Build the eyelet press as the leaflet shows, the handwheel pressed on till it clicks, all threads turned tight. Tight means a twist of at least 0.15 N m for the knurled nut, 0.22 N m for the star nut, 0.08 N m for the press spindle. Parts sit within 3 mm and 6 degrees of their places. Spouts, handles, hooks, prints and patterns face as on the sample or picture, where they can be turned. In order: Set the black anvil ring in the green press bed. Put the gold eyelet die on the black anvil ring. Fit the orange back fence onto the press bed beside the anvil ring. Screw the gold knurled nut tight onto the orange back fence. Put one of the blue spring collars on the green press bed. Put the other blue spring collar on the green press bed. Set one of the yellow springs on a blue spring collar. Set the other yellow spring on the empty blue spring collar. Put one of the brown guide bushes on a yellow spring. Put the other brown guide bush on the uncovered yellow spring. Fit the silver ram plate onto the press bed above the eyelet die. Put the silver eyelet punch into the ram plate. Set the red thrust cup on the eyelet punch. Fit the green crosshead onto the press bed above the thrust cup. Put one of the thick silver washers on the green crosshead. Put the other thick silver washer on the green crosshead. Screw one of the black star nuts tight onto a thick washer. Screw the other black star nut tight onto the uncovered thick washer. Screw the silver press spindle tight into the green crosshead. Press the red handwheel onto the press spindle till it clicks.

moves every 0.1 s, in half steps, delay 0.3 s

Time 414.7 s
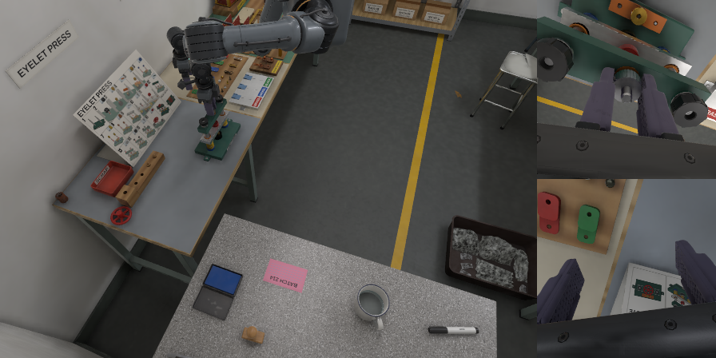C556 R397750561500600500512500401094e480719587 L431738499500600500534500594026e453623444

L499500502500608500500e501502498
L499500502500608500500
L499500502500608500500e500500500
L499500502500610500500e500506496
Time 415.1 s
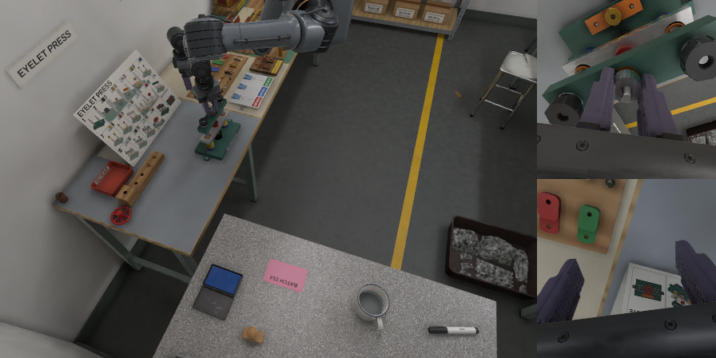C556 R397750561500600500512500401094e480719587 L431738499500600500593500538026e453623444

L499500502500610500500
L501500503500604500511
L501500503500574500500
L501500503500542500500
